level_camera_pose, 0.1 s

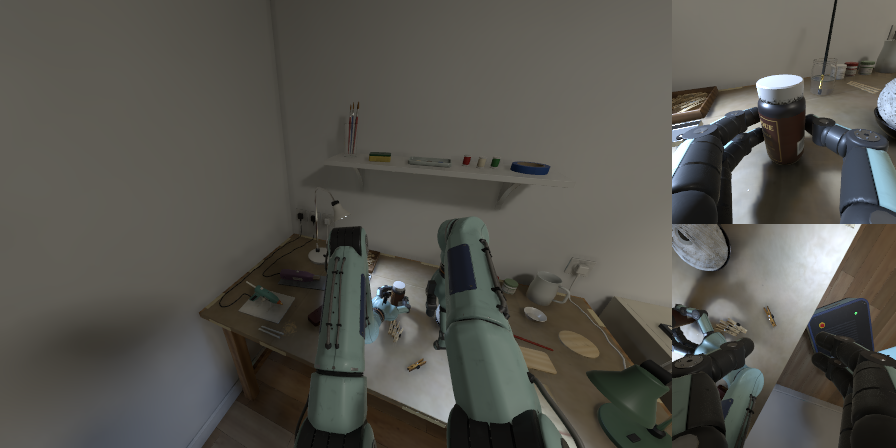R 277 525 420, 0 100 0, -4 0 -100, 79, tips 0 -51 176, 15 50 178, -15 50 178. L 270 730 737, 62 21 75, 77 0 -64, 49, tips 0 35 176, 15 -36 178, -15 -36 178. Camera 785, 0 45 89, 100 0 0
R569631355500600500496500400079t500500500i500500500m500500500 L567683434562521575577500436049t500500500i500500500m500500500

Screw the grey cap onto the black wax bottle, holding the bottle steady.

R569631355500600500496500400080 L567683434562521575577500436034t500477493i500522494m500521494
